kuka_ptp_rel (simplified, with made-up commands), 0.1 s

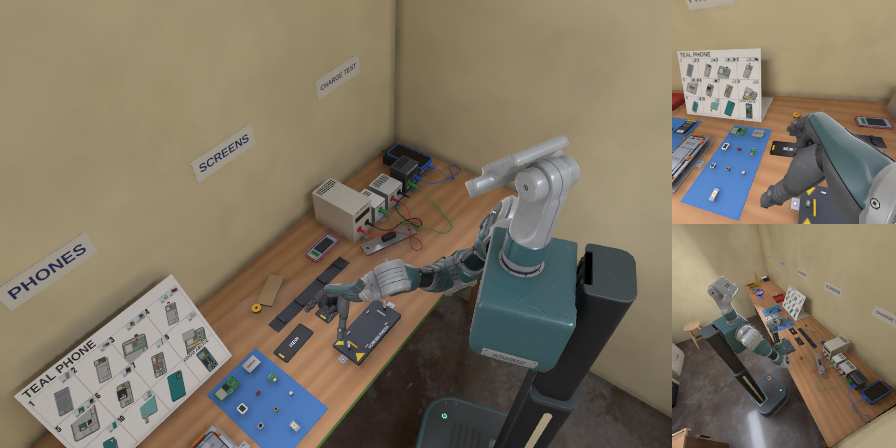R joints 18 13 -43 133 -5 -91 87, 455 62 194, 28 59 -76, 91 -42 0, 71, tips 15 -12 123, 15 105 124, 6 44 74, -10 40 66, -22 39 59. Torso joints 718. Base. Camera 125 632 1226, 29 -63 -72, -93 -35 -7

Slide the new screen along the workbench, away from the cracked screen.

END
